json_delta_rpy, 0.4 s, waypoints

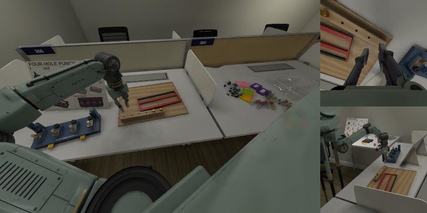R 663 -83 107, 0 0 -100, -17 99 0, 26. Base. Head -32 48. Camera 222 -42 544, 57 -36 -74, -53 -85 0

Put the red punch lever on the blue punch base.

{"arm": {"position": {"x": -4.0, "y": -27.1, "z": -1.8}, "rotation": {"roll": 0.1, "pitch": 0.1, "yaw": 27.1}}, "base": {"forward": 0.2, "left": 0.1, "turn_left": 0.0}}
